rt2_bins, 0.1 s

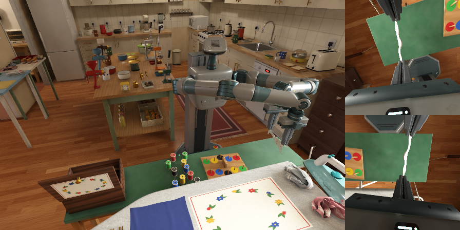R 641 187 928, 0 0 -100, 16 99 0, 2. L 496 211 927, 0 0 -100, -15 -99 0, 2. Base. Camera 1242 -607 1633, -82 21 -54, 27 96 -3

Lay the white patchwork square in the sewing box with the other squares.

0 128 128 128 128 128 128 253 128 128 128 128 128 128 255 128 128 128
